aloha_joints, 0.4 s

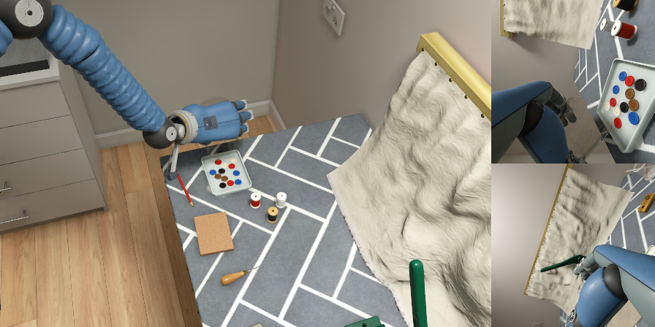R joints 127 41 1 129 -60 64 88, 629 -218 313, 37 93 7, 89 -33 -32, 154, tips 26 -17 196, 37 167 199, 7 168 200, -22 168 194. L joints 114 29 5 91 19 46 -78, 799 639 85, 20 70 -69, -98 14 -14, 90, tips 26 -11 198, 36 -125 200, 7 -129 199, -22 -125 193. Torso joints 266. Camera 558 -307 1094, 21 60 -77, 95 -30 2
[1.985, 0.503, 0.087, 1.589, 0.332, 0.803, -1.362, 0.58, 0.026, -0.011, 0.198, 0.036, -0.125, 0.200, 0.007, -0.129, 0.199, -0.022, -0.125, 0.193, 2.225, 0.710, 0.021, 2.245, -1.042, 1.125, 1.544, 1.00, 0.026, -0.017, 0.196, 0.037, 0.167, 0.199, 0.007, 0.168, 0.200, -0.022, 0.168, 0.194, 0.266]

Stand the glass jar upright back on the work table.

[2.049, 0.543, 0.089, 1.597, 0.350, 0.696, -1.360, 0.49, 0.025, -0.043, 0.195, 0.037, -0.106, 0.197, 0.007, -0.119, 0.197, -0.022, -0.121, 0.194, 2.225, 0.711, 0.020, 2.246, -1.043, 1.126, 1.543, 1.00, 0.026, -0.017, 0.196, 0.037, 0.167, 0.199, 0.007, 0.168, 0.200, -0.022, 0.168, 0.194, 0.266]
